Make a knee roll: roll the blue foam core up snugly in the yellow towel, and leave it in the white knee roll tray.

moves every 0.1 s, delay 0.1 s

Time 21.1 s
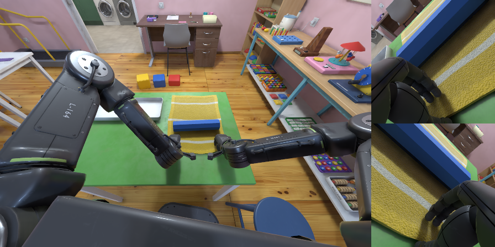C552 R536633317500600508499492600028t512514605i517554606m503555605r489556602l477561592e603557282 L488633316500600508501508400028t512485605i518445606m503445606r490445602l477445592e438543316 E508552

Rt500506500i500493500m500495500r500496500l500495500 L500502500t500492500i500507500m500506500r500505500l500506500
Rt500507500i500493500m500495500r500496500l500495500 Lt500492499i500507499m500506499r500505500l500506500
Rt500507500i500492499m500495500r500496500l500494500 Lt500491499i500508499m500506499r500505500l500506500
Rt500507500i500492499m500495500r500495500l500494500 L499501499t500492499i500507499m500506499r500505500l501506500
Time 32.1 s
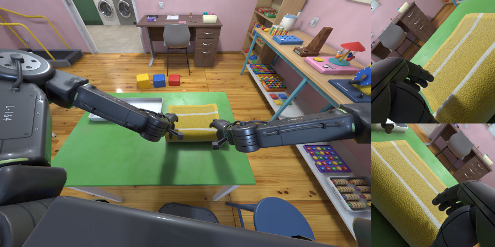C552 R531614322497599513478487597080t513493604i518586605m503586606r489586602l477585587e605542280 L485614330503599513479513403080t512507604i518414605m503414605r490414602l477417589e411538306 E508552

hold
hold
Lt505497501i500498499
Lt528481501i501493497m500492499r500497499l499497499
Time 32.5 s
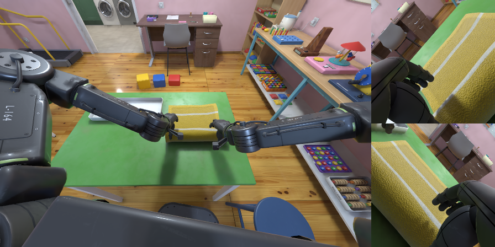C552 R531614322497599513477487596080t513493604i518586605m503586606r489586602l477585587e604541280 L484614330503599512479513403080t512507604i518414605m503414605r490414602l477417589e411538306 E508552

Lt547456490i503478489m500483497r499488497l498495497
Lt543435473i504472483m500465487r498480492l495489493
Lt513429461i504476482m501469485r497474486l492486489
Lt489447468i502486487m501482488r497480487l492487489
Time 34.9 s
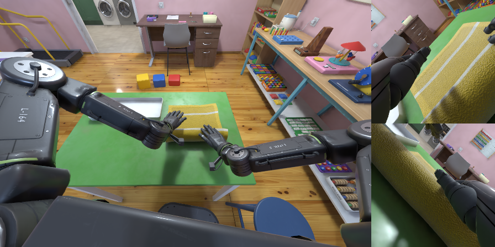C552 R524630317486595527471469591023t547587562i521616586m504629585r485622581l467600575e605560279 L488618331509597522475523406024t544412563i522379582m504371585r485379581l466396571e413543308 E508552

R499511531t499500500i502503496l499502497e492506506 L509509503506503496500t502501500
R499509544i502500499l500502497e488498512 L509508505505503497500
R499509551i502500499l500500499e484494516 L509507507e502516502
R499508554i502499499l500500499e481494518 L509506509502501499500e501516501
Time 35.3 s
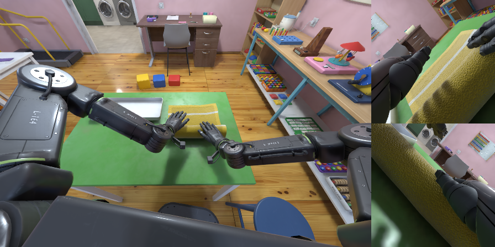C552 R524633328485594529471467590026t546587562i521622580m504629585r485623581l467603571e604564280 L492621333514595527473530408025t546413562i522379582m504371585r485379581l466396571e415548310 E508552

R499506555i503499500l500500499e480494518 L508506510
R500507555t500499503i502499499l500500498e477496519 L508505511
R500507555i502499498l499500498e475498519 L509505513
R500508556t500498506i500500499l500500499e472498520 L510505514
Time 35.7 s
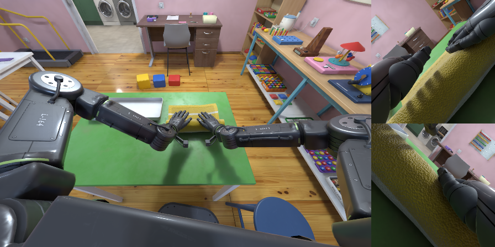C552 R524634346484594529471468590023t547589558i523620582m504629585r485623581l467602573e599563286 L495623336514595528473531409025t547413562i522379582m504371585r485379581l466396571e416552311 E508552

R500507553i499500499l500501498e471500519 L510505514
R501510548t498498505i499500501l500501499e473503516 L510505514
R501511537i499500501e476506513 L508504512
R501508521t500498503e487506506 L506502507
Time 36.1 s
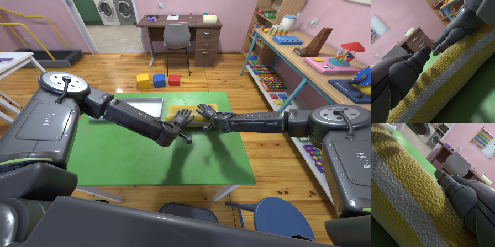C552 R524635363484595527471469591025t547587564i523620581m504629585r485623581l467603571e590561291 L498625341514595528473531409025t547413562i522379582m504371585r485379581l466396571e420553312 E508552

Rt499499501e494507502
hold
Rt501500499
Rt501501499
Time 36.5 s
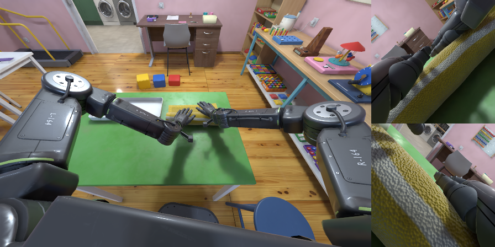C552 R524635366485595526471470591026t545586565i523620582m504629585r485623581l467603571e587560294 L499625342514595528473531409025t547413562i522379582m504371585r485379581l466396571e421553313 E508552

Rt502501499
Rt501501499
L500500500
Rt499501499 L500501501
Rt500500499
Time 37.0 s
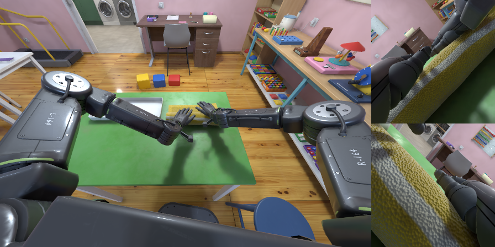C552 R524635366485595526471470591025t547587563i523620582m504629585r485623581l467603571e586560294 L499625342514595528473531409025t547413562i522379582m504371585r485379581l466396571e421553313 E508552

hold
hold
Rt501500500
hold
L500502500
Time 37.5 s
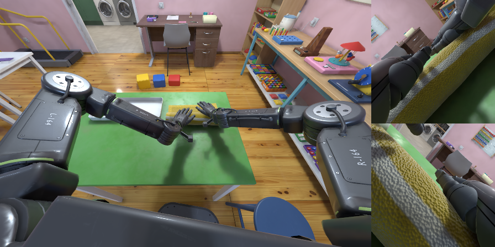C552 R524635366485595526471470591024t547587562i523620582m504629585r485623581l467603571e586560294 L499626343514595528473531409025t547413562i522379582m504371585r485379581l466396571e421553312 E508552

L500512498500501500500
R500505501 L500522499500502500500
R500500510t500499501 L500522511
R501494519 L500515526e504506501
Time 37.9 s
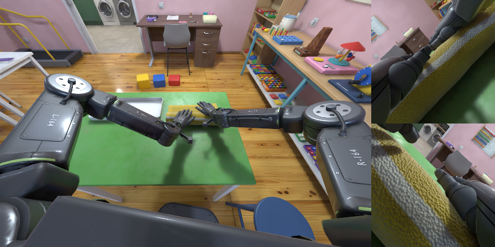C552 R524635367485595526471470591024t547587562i523620582m504629585r485623581l467603571e586560294 L499629342515595528472531409025t547413562i522379582m504371585r485379581l466396571e421556312 E508552

R505484521t499500501 L500509541i500501501l500499499e509499503
R510475515502499501500 L501507550m500501501e511496504
R514473508502497501500 L501506554i500503502e515498505
R517479502501494502500 L501506555e517502505
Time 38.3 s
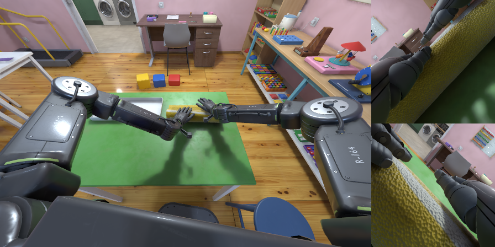C552 R525632372485595527471470591025t547587563i523620582m504629585r485623581l467603571e585557294 L499632353515594529472532410026t547413562i522378579m504371585r485378581l466394568e423557312 E508552

R519486498501492502500t501500499 L500506556i500501500l501502502e518504505
R520491496500491502500 L500508557t500501503i500501500e524505506
R520495495500491502500t500500499 L501508557t500502504i500501499
R518496494500491502500 L500506556t499502505i500501499e528514505
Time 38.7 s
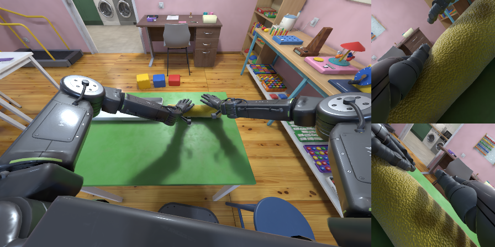C552 R531626372481594527464468588025t547587562i523620582m504629585r485623581l467603571e590553292 L499633372516595528472532410022t547411559i522381584m504372586r485378581l467397571e428557314 E508552

R517497494500492502500 L500508551t499502505i501497496
R516499495500492501500 L499509544t499502504
R512511494500494501500t500500501 L499508529l500500501
R506522496 L499507517i500497496
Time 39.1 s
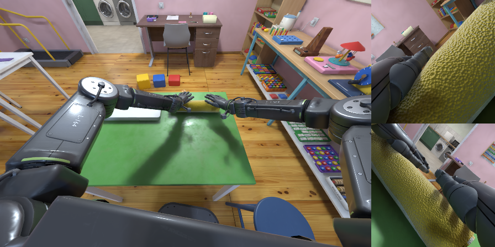C552 R537625370477594525457467584025t546587562i523620582m504629585r485623581l467603571e595553289 L499634390515595527472531409024t547414564i522382585m504372586r485378581l467397571e436560316 E508552

R502522508 L499501516t499500500e511510500
R500514524 L498494520e512505500
R500508538 L495481520t500499499i500501500e507495501
R500507545t501500500 L494470514502499500500i500498497e496488500
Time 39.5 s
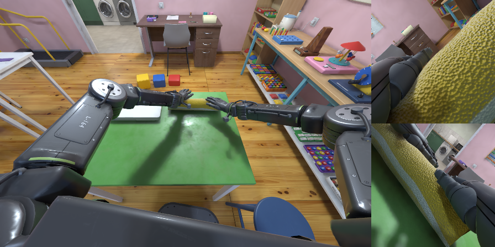C552 R538630372475594524454467582025t547587563i523621580m504629585r486623581l467603571e593558289 L499634396515595527472530409024t545414565i522382584m504372586r485378581l467397572e441561316 E508552

R499505545 L500463499504494500500t501499498
R498503539t499500500i499497503r499500499 L510464486506489501500
R498501526t497501500i499497504r499500498 L521465476507485501500
Ri499498502 L526468471508483502500
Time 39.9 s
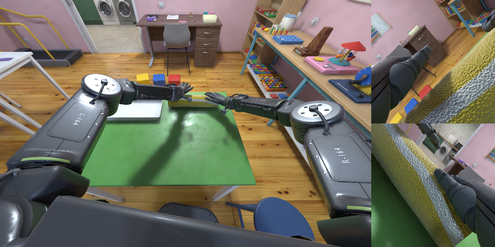C552 R539633387475594524454467582025t548587562i523621580m504629585r485622582l467603571e579563296 L499624398513594531477533409023t546413563i522382585m504372586r485378581l467397572e438557316 E508552

Rt496500502r500501499 L529469469508482502500e519487502
Rt499499502 L528471469508482502500
Ri501501499 L520479477
Rt500499503r500501498 L511489487503493501500
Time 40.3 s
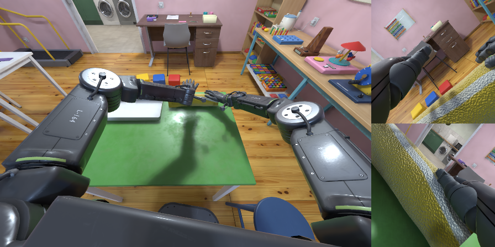C552 R538633390475594524454467582023t546588561i522619582m504629585r485622582l467603571e574565297 L507613389504591541494541409023t547413563i522382585m504372586r485378581l467397572e442553316 E508552

hold
hold
Rt498499503r500501499
Rr500502498
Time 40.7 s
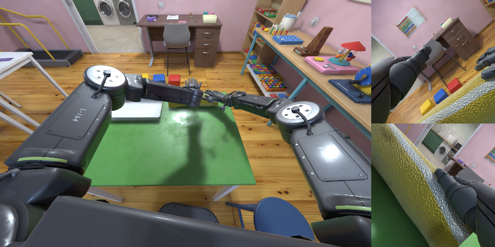C552 R538632390475594524454466582024t547588561i523620581m504629585r485621583l467603571e574565297 L510611386501590544500544410023t547413563i522382585m504372586r485378581l467397572e445552317 E508552

Rr500501498 Lt503502501i500498498
Rr500502498 Lt516516509i499505505m500505505r500502502
Rt498498503r500500499 Lt518540525i497516514m500517513r501508508l501503503
Lt500563536i496522516m500525515r503520516l505507508
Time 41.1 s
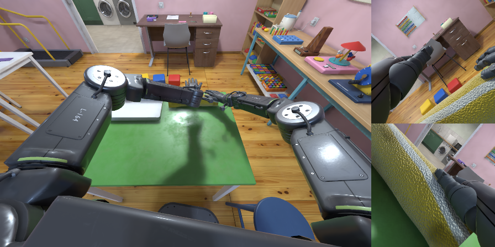C552 R538632390475594524454466582024t547588562i523620581m504629585r485622582l467603571e574565297 L510611386500590543500543410026t552416565i522382585m504373587r485379582l467397572e445552317 E508552

Rr500499501 Lt463576533i497521513m500532513r503525517l507509509
Rt498499503 Lt451560518i498514507r503519511l507509509
Rt497500503 Lt465536504r502513506
Lt484517498i500502501l502504503
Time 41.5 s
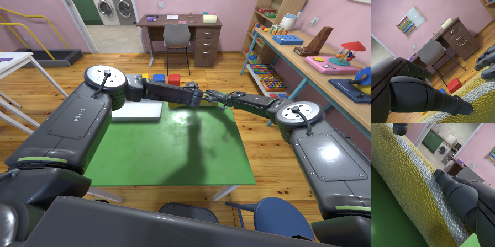C552 R538632390475594524454466582025t547587562i523620581m504629585r485622582l467603571e574565297 L510611386500590543500543410074t532494606i518409603m504407604r489403600l474406581e445552317 E508552

Rt497499503 Lt493507498l501502502
L500504504t495503499l501502502
Rt498499503 L500514511
L501523517500499500500
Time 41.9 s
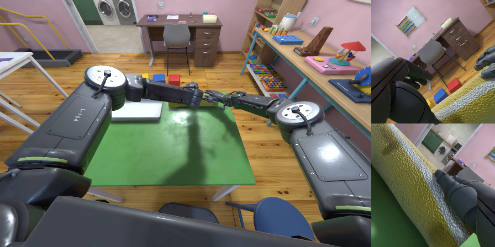C552 R538632390475594524454466582025t547587562i523620581m504629585r485622582l467603571e574565297 L510611386500590543500543410081t514510603i518411604m504410605r490410602l475410585e445552317 E508552

L500527519
L500529518
L500529516e520522497
L499526514t500495501i500505501m500506500r500506500l501504502
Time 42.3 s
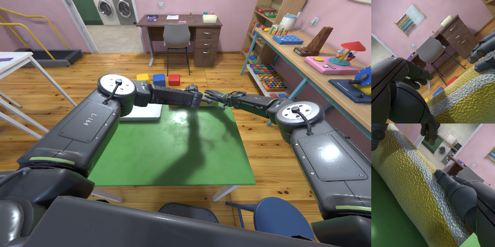C552 R538632390475594524454466582025t547587563i523620581m504629585r485622582l467603571e574565297 L510619392500590543500543410081t513511603i518411604m504410605r490410603l476411585e450559316 E508552

L499520510t500489501i500511501m500512500r500511500l501509505
L500513505t499489501i500513501m500512500r500511499
L499506502t499487500i500511500m500512500r500510499l500507503
Lt500487500i500511500m500512500r500511500l500509502
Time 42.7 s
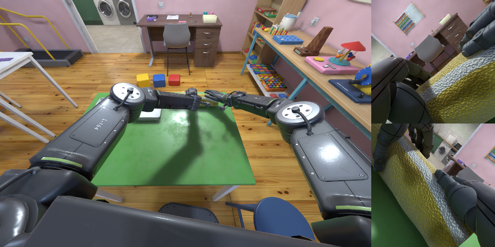C552 R538632390475594524454466582025t546587563i523620581m504629585r485622582l467603571e574565297 L510627396500590543500543410069t513502604i518422606m504420605r490420602l477419589e454564315 E508552

L500501500t500493500i500506500m500508500
R500497499 Lt500492501i500502500m500501500l500505501
R500487499 Lt500486501i500504500m500502500r500501500l500504501
R507478493 Lt500482500i500506500m500503500r500501500
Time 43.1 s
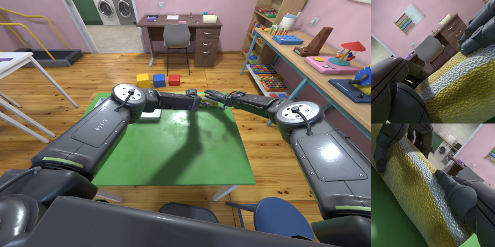C552 R538632390475594524454466582025t546587563i523620581m504629585r485622582l467603571e574565297 L510627396500590544500544410062t513501604i518427605m504426605r490426602l477426591e455565315 E508552

R518472481
R522475476t501501498 Ll501503501
R516483481 L500501499r500502500
Ll501503501
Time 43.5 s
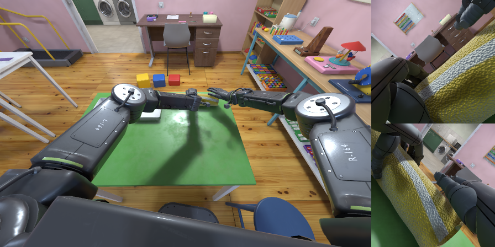C552 R543625386476594524454467583025t545586565i523620581m504629585r485622582l467603571e583555295 L510627396500590543500543410061t514500604i517427605m504425605r490425602l476426591e455564315 E508552

Rt501500499 Lr500502500l501502501
Rt501500499
R500499499t500500499 Ll500502500
R502498497500501500500 L500500499l500501500
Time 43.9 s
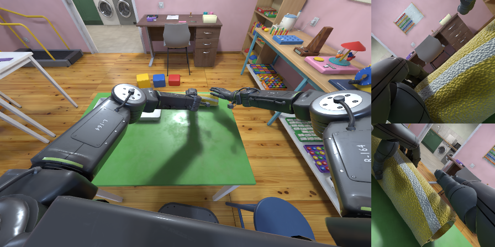C552 R544623384475594524454467583025t547587563i523620581m504629585r485622582l467603571e586553293 L510627396500590543500543410061t514499604i517426605m504425605r490424602l477425592e455564315 E508552

R512493486500504499500 L500495499
R522486473500508497500 L499487499l500502501
R531480463500510496500 L493471499
R534478458500511496500 L485456497e477471505
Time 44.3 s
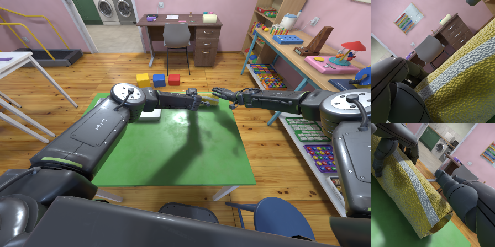C552 R548621380477594525457467584025t546587562i523620581m504629585r485622582l467603571e591550290 L510626396500590543500543410061t514499604i517426605m504425605r490424602l476425591e454564315 E508552

R535478457500511496500 L473452496l501501500e467465504
R534478457500512495500 L464458496499500500500
R535478458499512495500 L451471496
R533480460499511496500 L441482495498500500500
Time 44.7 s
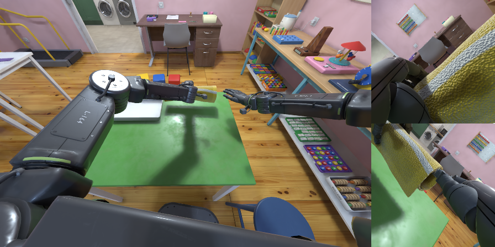C552 R560614367485595528467468589025t546587562i523620581m504629585r485622582l467603571e604540279 L503612396500590544501544410061t514499604i517426605m504425605r490424602l477425591e444553316 E508552

R523486471499508497500 L434491494497500500500e444487489
L432496494e446490486
R504497494 L432500494497500500500e449491483
L432500494e451495481
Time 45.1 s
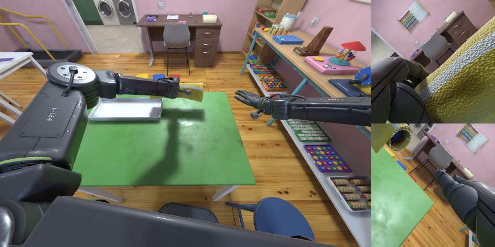C552 R569609357492595529476470592025t546587562i523620581m504629585r485622582l467603571e611533269 L483608394500591542500542409061t514499604i517426605m504425605r490424602l477425591e425548314 E508552

L432501494497500500500e453495478
L433500493e456498477
L433500493497500500500e458497474
L433500493e462498474
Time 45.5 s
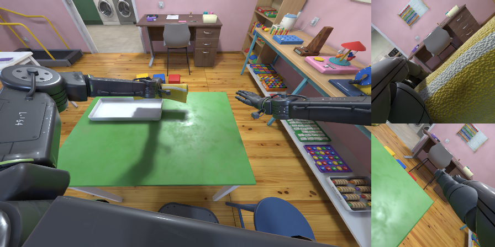C552 R569609357492596529476470592025t546587562i523620581m504629585r485622582l467603571e611533269 L460608392500592539500539408061t514499604i517426605m504425605r490424602l477425591e409546306 E508552

L433500494497499500500e464501472
L432501494497499500500e467506473
L433500494e470506473
L433500493498500500500e473504473
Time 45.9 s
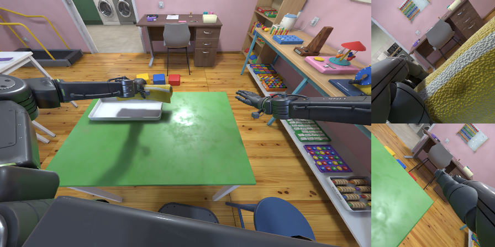C552 R569608357492596529476470592025t546587562i523620581m504629585r485622582l467603571e611532269 L438608390500593536501536407061t514499604i517426605m504425605r490424602l477425591e396546296 E508552

L433500493498500500500e476503473
L437500494498500500500e481503477
L455499495e488504486
L476499497e494503492
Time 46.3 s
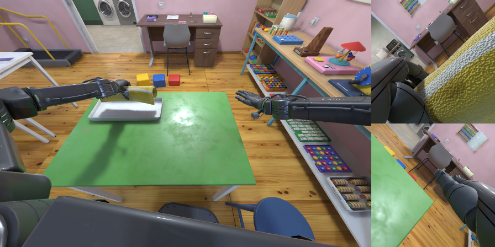C552 R569609357492596529476470592025t546587562i523620581m504629585r485622582l467603571e612533269 L415609388500594534501534406061t514499604i517426605m504425605r490424602l477425591e387548287 E508552

hold
hold
hold
hold
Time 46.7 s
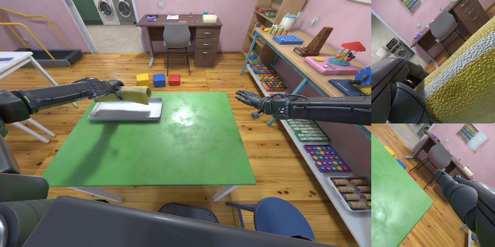C552 R569609357492596529476470592025t546587562i523620581m504629585r485622582l467603571e611533269 L409609388500594534501534406061t514499604i517426605m504425605r490424602l477425591e385549285 E508552

hold
hold
R501499498 L501498498
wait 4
L499511496497500500500
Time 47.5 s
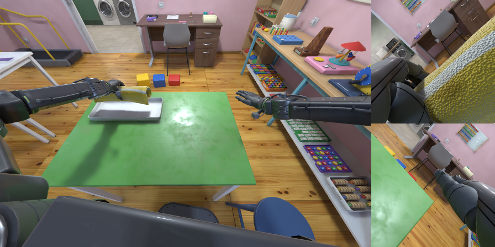C552 R569609357492596529476470592025t546587562i523620581m504629585r485622582l467603571e612533269 L409609388500594534501534406061t514499604i517426605m504425605r490424602l477425591e385549285 E508552

L498523493494499500500
L497532492492499500500
L498534491491499500500
L498530488491499500500e505507507
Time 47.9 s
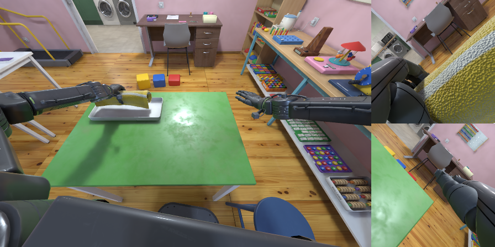C552 R569609357492596529476470592025t546587562i523620581m504629585r485622582l467603571e612533269 L409617386500596527502527404061t514499604i517426605m504425605r490424602l477425591e386550286 E508552

L500524484490500500500e503506503
L500517482490500500500e499504498
L501511482490500500500r500502500e499503499
R501500499 L501506488t499491501i500501501m500499500r500498501l500498499
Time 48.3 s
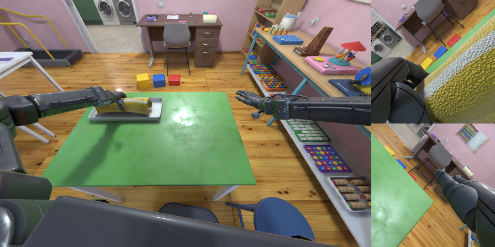C552 R569609357492596529476470592025t546587562i523620581m504629585r485622582l467603571e612532269 L408625381500599517502517401061t514499604i517426605m504425605r490424602l477425591e387552287 E508552

L501502495t499503501i500494501m500491500r500491501l500492497
L501500499t499511499i500487499m500487500r500488500l500490496
Lt499512498m500488500r500489499
Lt499509498i500492498r500494499l500494497
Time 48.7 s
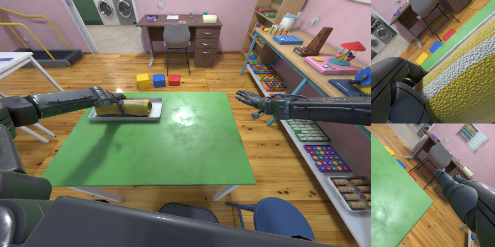C552 R569609357492596529476470592025t546587562i523620581m504629585r485622582l467603571e612533269 L408626379500599512502512401078t513506604i517416605m504414606r489414603l477416588e386552286 E508552

L500499500t500505498m500498499
Lt500502500
Lt500499500
Lt500498501
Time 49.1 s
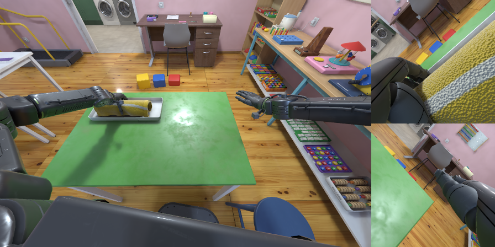C552 R569609357492596529476470592025t546587562i523620581m504629585r485622582l467603571e612533269 L408626379500599512502512401081t513513602i518411604m504411605r489410602l477412586e387552287 E508552

hold
L500494498
L500486497
L501474496t500499500
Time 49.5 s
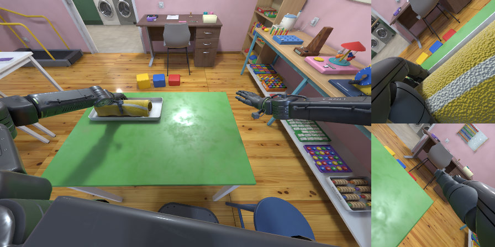C552 R570609357492596529476470592025t546587562i523620581m504629585r485622582l467603571e612533269 L408626379500599512503512401081t513511603i518411604m504411605r489410602l477412586e387552287 E508552

L501463494
L501455491
L500453488
L501456480
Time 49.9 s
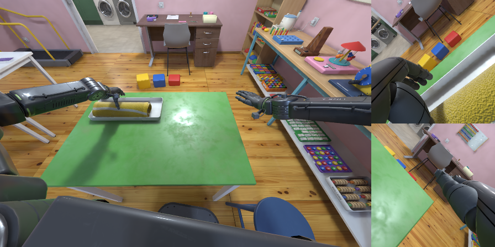C552 R569609357492596529476470592025t546587562i523620581m504629585r485622582l467603571e612533269 L408614377500599512503512401081t513510603i518411604m504411605r489410602l477412586e384549283 E508552

L501462470
L501468459
L501473452
L501480459
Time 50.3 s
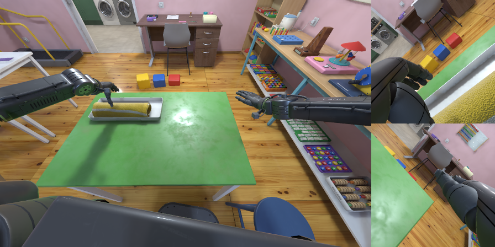C552 R570609357492596529476470592025t546587562i523620581m504629585r485622582l467603571e612533269 L409601367500599513503513401081t513510603i518411604m504411605r489410602l477412586e378548273 E508552

L501489475
hold
L501499497
hold
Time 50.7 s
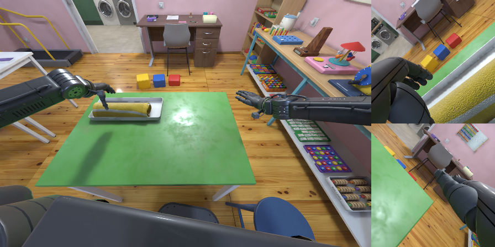C552 R570609357492596529476470592025t546587562i523620581m504629585r485622582l467603571e612533270 L409598360500599513503513401081t513510603i518410604m504411605r489410602l477412586e375550264 E508552

hold
hold
hold
hold
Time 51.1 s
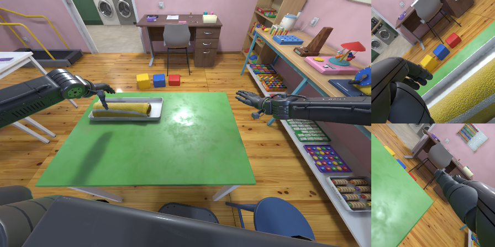C552 R570609357492596529476470592025t546587562i523620581m504629585r485622582l467603571e612533270 L409597359500599512502512401081t513510603i518410604m504411605r489410602l477412586e374550264 E508552

hold
hold
hold
hold
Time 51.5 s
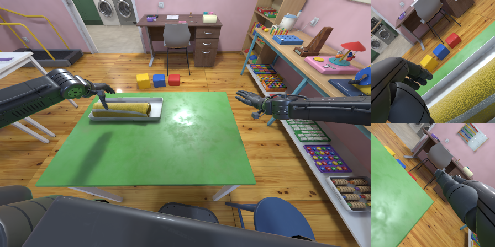C552 R570609357492596529476470592025t546587562i523620581m504629585r485622582l467603571e612533269 L409598359500599512502512401081t513510603i518410604m504411605r489410602l477412586e374550264 E508552

hold
hold
